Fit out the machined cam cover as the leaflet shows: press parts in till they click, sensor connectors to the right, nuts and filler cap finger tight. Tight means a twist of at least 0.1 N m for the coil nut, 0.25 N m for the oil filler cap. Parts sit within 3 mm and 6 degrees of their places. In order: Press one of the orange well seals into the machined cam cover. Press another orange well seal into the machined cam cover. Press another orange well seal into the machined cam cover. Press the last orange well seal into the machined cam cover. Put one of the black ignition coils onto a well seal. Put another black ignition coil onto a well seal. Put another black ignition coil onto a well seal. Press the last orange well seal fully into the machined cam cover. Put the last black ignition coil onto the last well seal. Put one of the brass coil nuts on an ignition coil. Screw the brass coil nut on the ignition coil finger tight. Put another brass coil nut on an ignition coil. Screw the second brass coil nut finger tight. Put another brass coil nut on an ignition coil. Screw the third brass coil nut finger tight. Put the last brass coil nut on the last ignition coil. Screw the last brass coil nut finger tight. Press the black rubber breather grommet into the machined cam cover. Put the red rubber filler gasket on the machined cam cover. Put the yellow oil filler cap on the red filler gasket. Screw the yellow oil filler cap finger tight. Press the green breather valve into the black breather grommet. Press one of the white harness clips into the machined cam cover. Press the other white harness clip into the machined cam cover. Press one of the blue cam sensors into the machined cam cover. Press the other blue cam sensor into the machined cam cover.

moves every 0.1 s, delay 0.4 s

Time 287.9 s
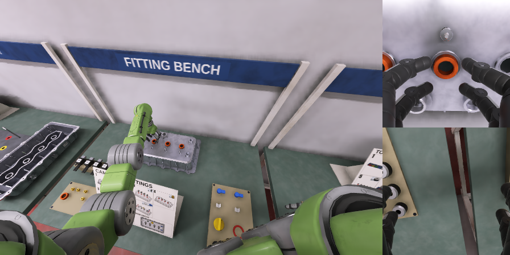C548 R616664263500600500407500538126t518426647i518574647m482574647r482426647e544621243 L431680381500600500402500522034t518525646i518475646m482475646r482525646e438605304 E496548

B503544468
B502536474
B501522484
L508497500
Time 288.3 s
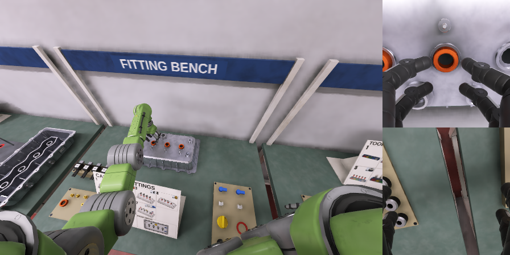C548 R614664263500600500407500538126t518426647i518574647m482574647r482426647e540621243 L429679381499600500402499522034t518525646i518475646m482475646r482525646e434605304 E496548

hold
hold
hold
hold
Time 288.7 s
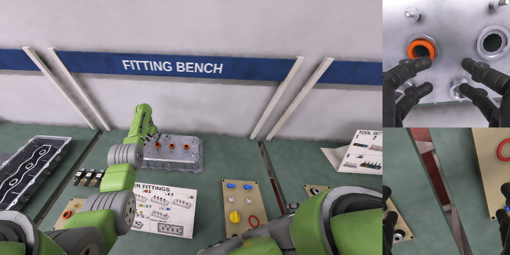C548 R618662263501600500407501538126t518426647i518574647m482574647r482426647e549621243 L433681381501600500402501522034t518525646i518475646m482475646r482525646e442605305 E496548

hold
hold
hold
hold
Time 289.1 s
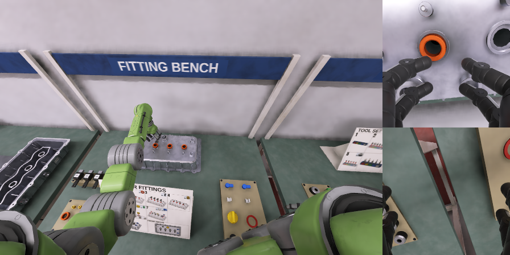C548 R615664263500600500407500538126t518426647i518574647m482574647r482426647e541621243 L430679381499600500403499522034t518525646i518475646m482475646r482525646e435605304 E496548

hold
E505501
E526503
E557506
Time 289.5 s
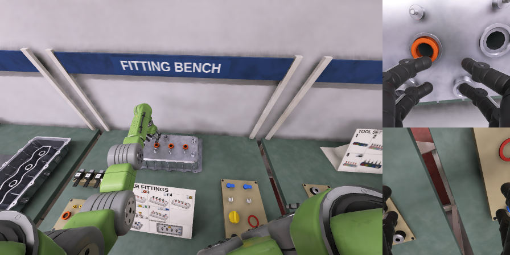C548 R616663263501600500407501538126t518426647i518574647m482574647r482426647e545621243 L431680381500600500402500522034t518525646i518475646m482475646r482525646e439605305 E496548

E590510
E612513
E617513
E605512
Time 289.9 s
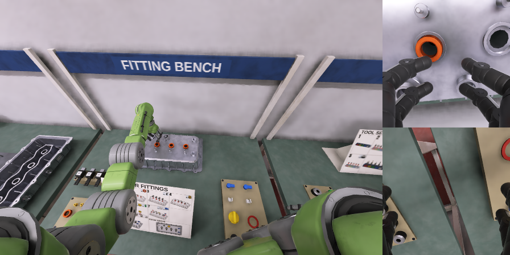C548 R616664259500600500409500541126t518426647i518574647m482574647r482426647e544621241 L435679383500600500403500525034t518525646i518475646m482475646r482525646e439605306 E498548

E576509
hold
hold
hold
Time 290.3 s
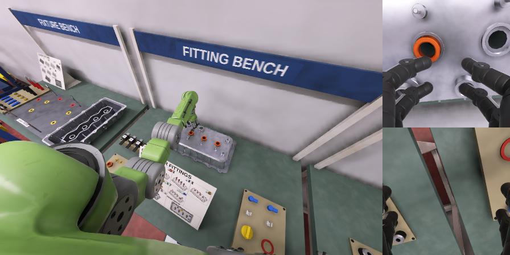C551 R618662206500600500434500575126t518426647i518574647m482574647r482426647e545620219 L505679394500600500423500563034t518525646i518475646m482475646r482525646e478604322 E523551

hold
hold
hold
hold
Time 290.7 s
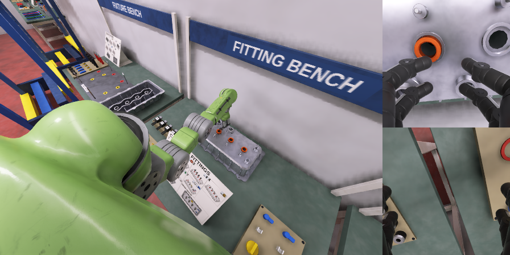C553 R608662175500600500455500590126t518426647i518574647m482574647r482426647e541620207 L547678386500600500441500581034t518525646i518475646m482475646r482525646e502603324 E538553

L488497498
L475495497500499500500
L462494496
L452493495500499500500
L448495495
L447498495499498500500
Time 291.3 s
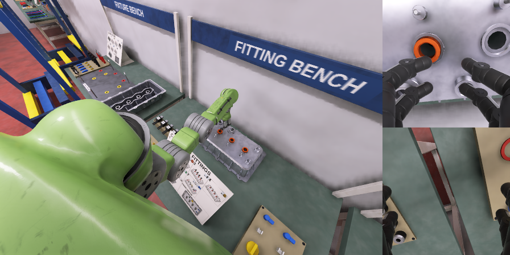C553 R608662174500600500456500590126t518426647i518574647m482574647r482426647e541620207 L546677385500600500442500581034t518525646i518475646m482475646r482525646e501604323 E538553

L447501495499498501500
L447502495499499501500
L447502495499499501500
L447502495500498501500
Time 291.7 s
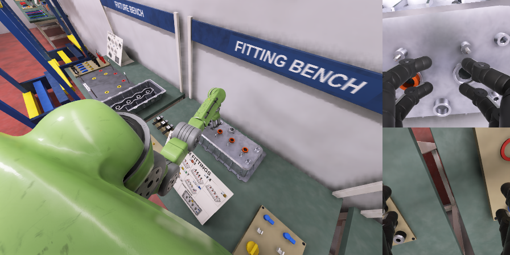C553 R608662174500600500456500590126t518426647i518574647m482574647r482426647e541620207 L528675384501600501441500581034t518525646i518475646m482475646r482525646e489610316 E538553

L447502494
L447502494500499500500
L447502495499498501500
L447502495499498501500
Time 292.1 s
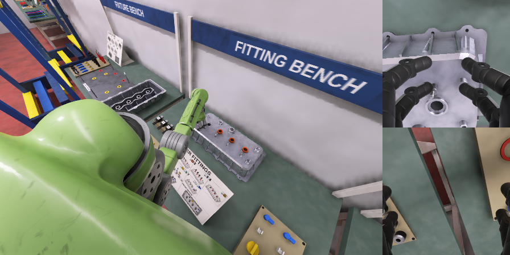C553 R608662174500600500456500590126t518426647i518574647m482574647r482426647e541620207 L504676382501600500439500579034t518525646i518475646m482475646r482525646e477614310 E538553

L448502495
L448501495500499501500
L448502494500498501500
L447503494500498501500
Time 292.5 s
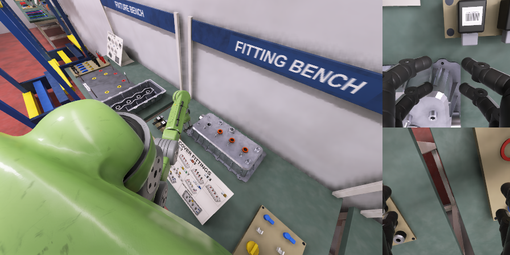C553 R608662174500600500456500590126t518426647i518574647m482574647r482426647e542620207 L481676381501600500437500577034t518525646i518475646m482475646r482525646e469617305 E538553

L448507494500498501500
L449512495
L450515495501499501500
L450516495501498501500
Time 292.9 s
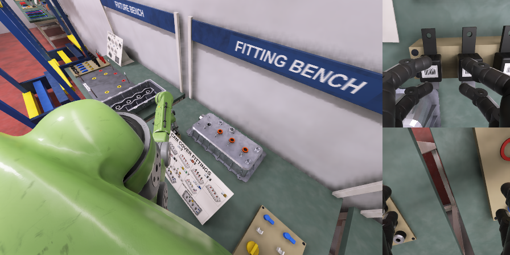C553 R608662174500600500456500590126t518426647i518574647m482574647r482426647e541620207 L458678379501600500435500576034t518525646i518475646m482475646r482525646e461618302 E538553

L451515495
L451515495500499501500
L452515495500498501500
L454514495
